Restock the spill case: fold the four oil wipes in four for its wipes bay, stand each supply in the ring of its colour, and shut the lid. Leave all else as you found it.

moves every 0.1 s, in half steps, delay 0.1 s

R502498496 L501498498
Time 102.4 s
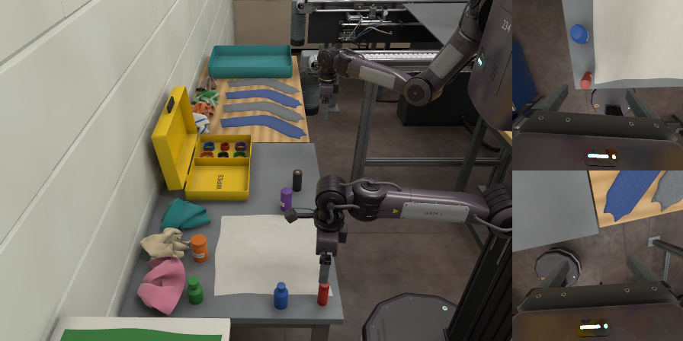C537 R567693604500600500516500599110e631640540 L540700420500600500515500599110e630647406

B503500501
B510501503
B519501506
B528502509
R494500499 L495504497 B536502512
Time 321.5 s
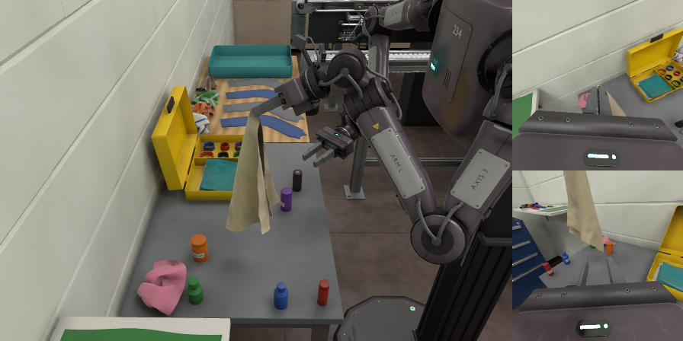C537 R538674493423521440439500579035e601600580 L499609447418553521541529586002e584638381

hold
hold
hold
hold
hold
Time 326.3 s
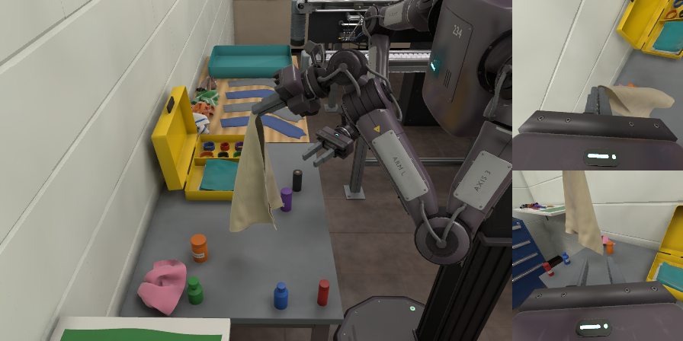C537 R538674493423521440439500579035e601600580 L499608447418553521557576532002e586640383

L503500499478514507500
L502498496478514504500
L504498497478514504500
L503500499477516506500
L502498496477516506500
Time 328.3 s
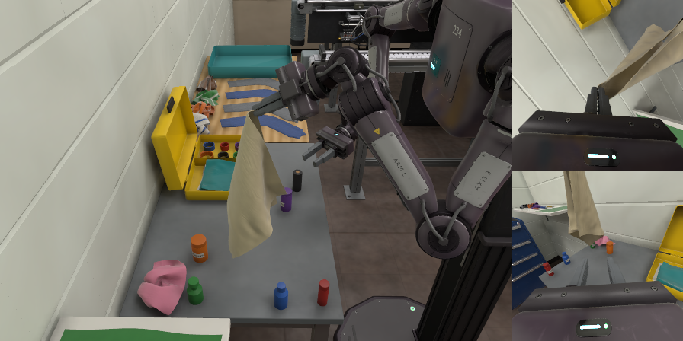C537 R538674493423521440439500579035e601600580 L499608447418552521527570434002e588642389

L503500499478514504500
L502498496477516506500
L502500496478514507500
L504500497481512506500
L502498496482512504500
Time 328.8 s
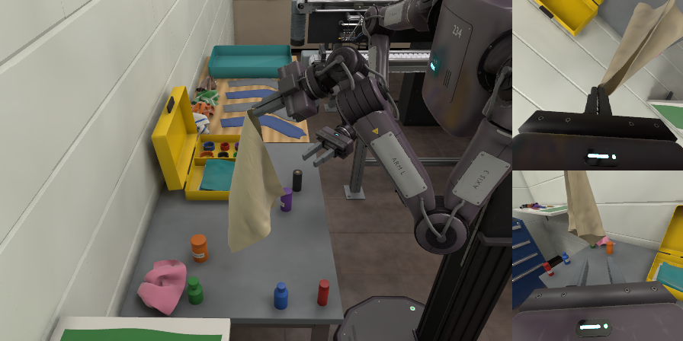C537 R538674494423521440439500579035e601600580 L499608447418553522514555417002e588642391

L504498497487510503500
L503498499492506503500
L503498499495502502500
hold
hold
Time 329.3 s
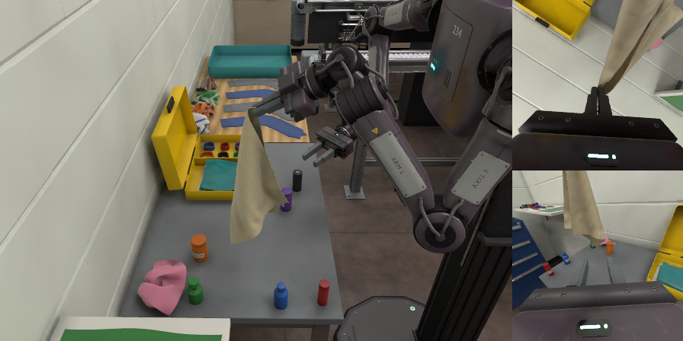C537 R538674494423521440439500579035e601600580 L499608447418553522506545411002e588642393

hold
hold
hold
hold
hold
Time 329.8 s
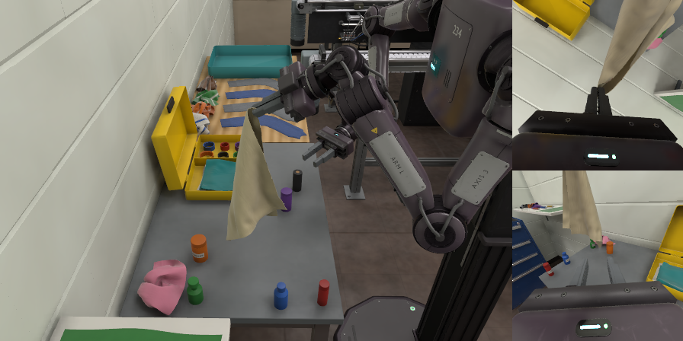C537 R538674493423521440439500579035e601601580 L499608447418553521506545411002e588642393

hold
hold
hold
hold
hold
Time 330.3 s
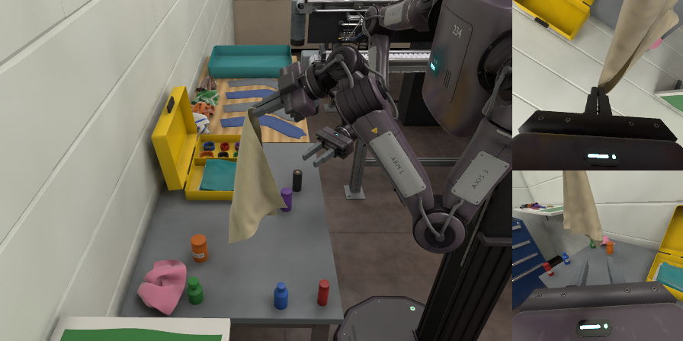C537 R538674493423521440439500579035e601600580 L499608447418553521506545411002e588642393

hold
hold
hold
hold
hold
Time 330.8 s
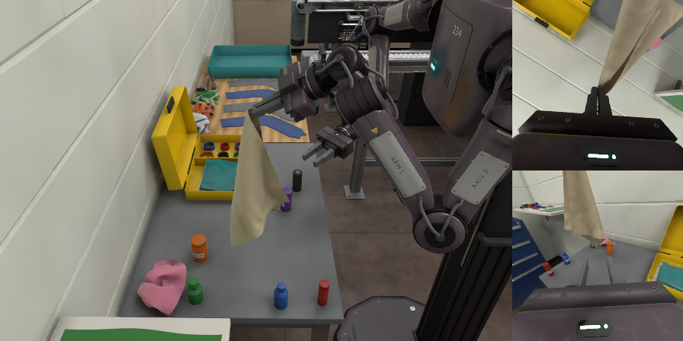C537 R538674493423521440439500579035e601600580 L499608447418553521506545411002e588642393

hold
hold
hold
hold
hold
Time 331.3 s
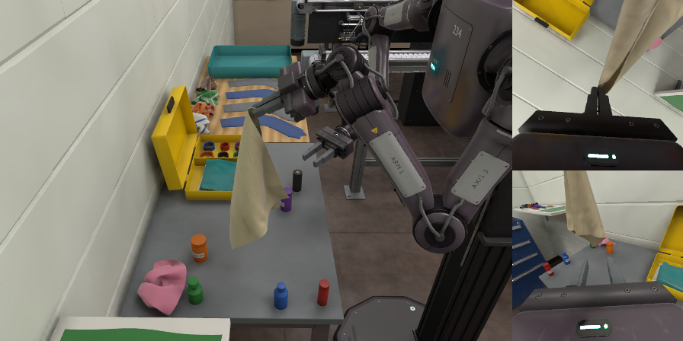C537 R538674493423521440439500579035e601600580 L499608447418553521506545411002e588642393

hold
hold
hold
hold
hold
hold
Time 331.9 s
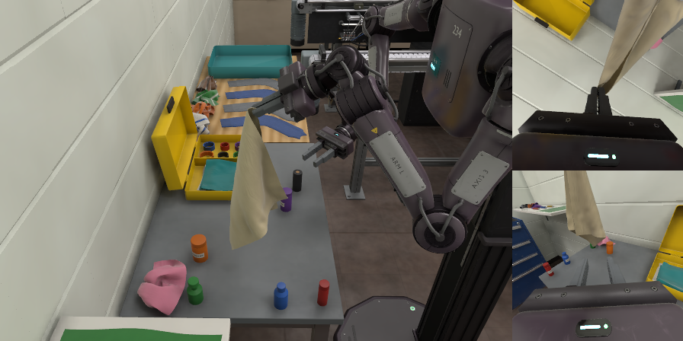C537 R538674493423521440439500579035e601600580 L499608447418553521506545411002e588642393

hold
hold
hold
hold
hold
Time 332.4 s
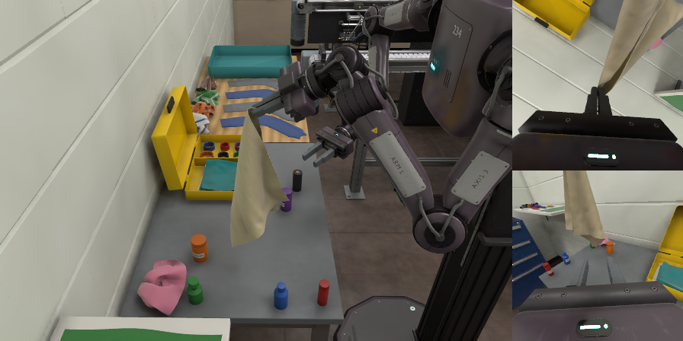C537 R538674493423521440439500579035e601600580 L499608447418553521506545411002e588642393

hold
hold
hold
hold
hold
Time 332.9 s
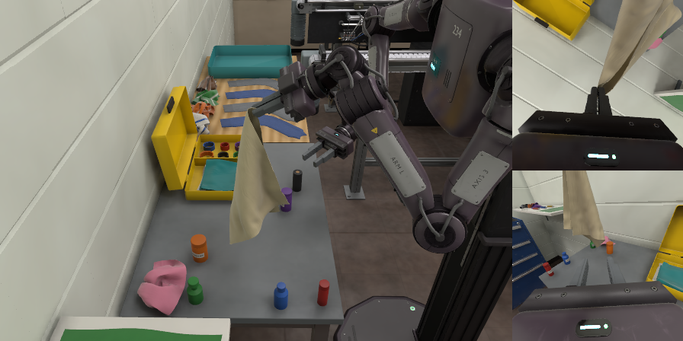C537 R538674493423521440439500579035e601600580 L499608447418553521506545411002e588642393

hold
hold
hold
hold
hold
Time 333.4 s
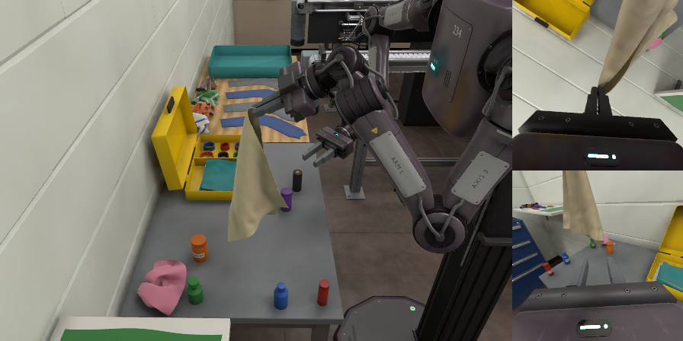C537 R538674493423521440439500579035e601600580 L499608447418553521506545411002e588642393

hold
hold
hold
hold
R506500485499506502500
